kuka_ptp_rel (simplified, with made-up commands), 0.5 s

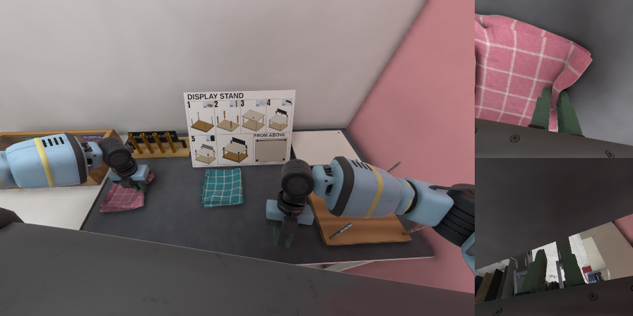R joints 84 31 -90 113 91 -90 83, 289 -95 872, -43 0 -90, -1 -100 0, 22. L joints 91 67 -103 100 76 -66 47, 419 420 814, -1 4 -100, 18 -98 -4, 12. Torso joints 473. Base. Head 8 50. Camera 144 10 1389, 64 9 -77, 14 -99 0

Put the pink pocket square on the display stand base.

L: PTP_REL {A1 -0.18, A2 0.97, A3 0.13, A4 -0.02, A5 0.02, A6 0.38, A7 -0.98}
L: GRIP(6.7)
